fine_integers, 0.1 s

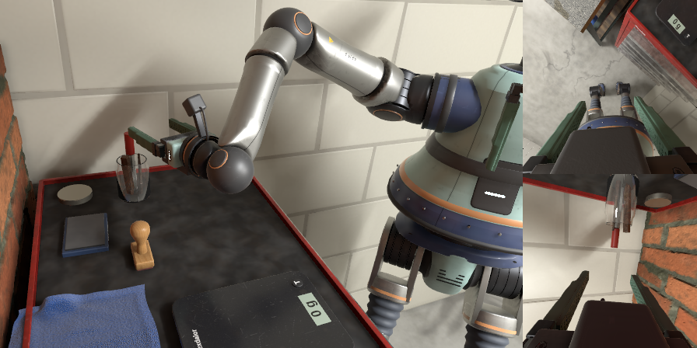R 378 -608 182, -46 -89 -7, 89 -46 -1, 69. L 347 -19 240, 0 0 -100, 0 -100 0, 80. Camera 955 -184 473, -83 -30 -47, -38 92 7
37758,-60787,18221,16104,9886,-15087,6865,34706,-1873,24022,31406,1,30,8000

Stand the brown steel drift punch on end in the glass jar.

37830,-60628,19190,16090,9870,-15117,8000,34713,-1904,24023,31402,-2,30,8000
